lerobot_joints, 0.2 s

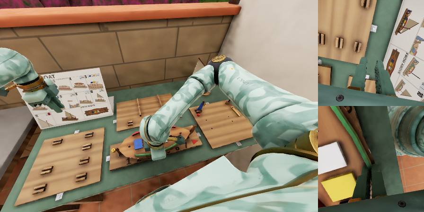R joints 91 26 -113 133 96 -90 59, 279 -86 83, -1 0 -100, -98 22 1, 5. L joints 92 31 -81 64 121 -115 -29, 601 254 200, 0 0 -100, 99 -16 0, 16. Torso joints 345. Base. Head -24 49. Camera 134 -31 567, 60 -27 -75, -41 -91 0
{"right_j1.pos": 91.2, "right_j2.pos": 26.0, "right_j3.pos": -112.6, "right_j4.pos": 132.7, "right_j5.pos": 95.9, "right_j6.pos": -89.8, "right_j7.pos": 59.4, "right_grip.pos": 5, "left_j1.pos": 91.6, "left_j2.pos": 31.4, "left_j3.pos": -81.1, "left_j4.pos": 63.9, "left_j5.pos": 121.5, "left_j6.pos": -115.1, "left_j7.pos": -29.3, "left_grip.pos": 15, "t1.pos": 345.0, "forward.pos": 0.0, "left.pos": 0.0, "turn_left.pos": 0.0, "pan.pos": -24.1, "tilt.pos": 48.7}

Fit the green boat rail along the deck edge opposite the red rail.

{"right_j1.pos": 91.1, "right_j2.pos": 26.7, "right_j3.pos": -112.8, "right_j4.pos": 132.9, "right_j5.pos": 95.4, "right_j6.pos": -89.8, "right_j7.pos": 59.1, "right_grip.pos": 0, "left_j1.pos": 91.6, "left_j2.pos": 31.3, "left_j3.pos": -81.1, "left_j4.pos": 63.7, "left_j5.pos": 121.5, "left_j6.pos": -115.2, "left_j7.pos": -29.3, "left_grip.pos": 15, "t1.pos": 344.8, "forward.pos": 0.0, "left.pos": 0.1, "turn_left.pos": 0.0, "pan.pos": -24.1, "tilt.pos": 48.7}
